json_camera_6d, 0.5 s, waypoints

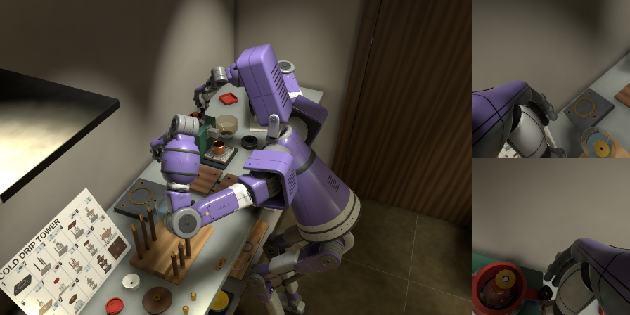R -163 -246 2009, -1 77 63, -72 -44 53, 27, tips 14 26 124, 24 68 125, 6 68 125, -10 41 65. L -239 12 1445, -1 77 64, 85 34 -40, 43, tips 15 -18 124, 24 -75 126, 6 -76 125, -10 -40 66. Base. Camera 1313, 1 -77 -64
{"right": {"position": [-0.163, -0.246, 2.009], "rotation": [-0.689, 0.453, -0.565, -0.724, -0.445, 0.527], "gripper": 0.027, "thumb": [0.014, 0.026, 0.124], "index": [0.024, 0.068, 0.125], "middle": [0.006, 0.068, 0.125], "ring": [-0.010, 0.041, 0.065]}, "left": {"position": [-0.239, 0.012, 1.445], "rotation": [0.525, -0.539, 0.659, 0.851, 0.341, -0.399], "gripper": 0.043, "thumb": [0.015, -0.018, 0.124], "index": [0.024, -0.075, 0.126], "middle": [0.006, -0.076, 0.125], "ring": [-0.010, -0.040, 0.066]}, "base": [0.000, 0.000, 0.000]}

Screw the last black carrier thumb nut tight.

{"right": {"position": [-0.163, -0.274, 1.987], "rotation": [-0.689, 0.454, -0.565, -0.725, -0.444, 0.527], "gripper": 0.028, "thumb": [0.015, 0.025, 0.124], "index": [0.024, 0.068, 0.125], "middle": [0.007, 0.068, 0.125], "ring": [-0.010, 0.040, 0.066]}, "left": {"position": [-0.240, 0.011, 1.445], "rotation": [0.525, -0.537, 0.660, 0.851, 0.342, -0.399], "gripper": 0.042, "thumb": [0.015, -0.019, 0.124], "index": [0.024, -0.075, 0.126], "middle": [0.006, -0.076, 0.125], "ring": [-0.010, -0.040, 0.066]}, "base": [-0.001, 0.000, -0.001]}
